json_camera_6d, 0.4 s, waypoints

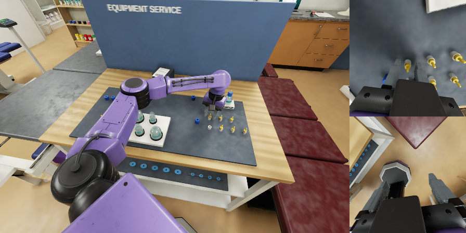R 456 248 257, 0 68 74, 71 52 -48, 94. L 184 -7 723, 0 67 74, 85 40 -36, 34. Base. Head 41 48. Camera 569, 0 -67 -74
{"right": {"position": [0.456, 0.248, 0.257], "rotation": [0.709, -0.521, 0.475, 0.705, 0.522, -0.479], "gripper": 0.094}, "left": {"position": [0.184, -0.007, 0.723], "rotation": [0.532, -0.628, 0.567, 0.847, 0.396, -0.355], "gripper": 0.034}, "base": [0.000, 0.000, 0.000], "head": [0.712, 0.833]}

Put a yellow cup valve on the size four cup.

{"right": {"position": [0.456, 0.248, 0.257], "rotation": [0.709, -0.521, 0.475, 0.705, 0.522, -0.479], "gripper": 0.094}, "left": {"position": [0.184, -0.006, 0.724], "rotation": [0.533, -0.629, 0.566, 0.846, 0.396, -0.356], "gripper": 0.034}, "base": [0.000, 0.000, 0.000], "head": [0.712, 0.833]}
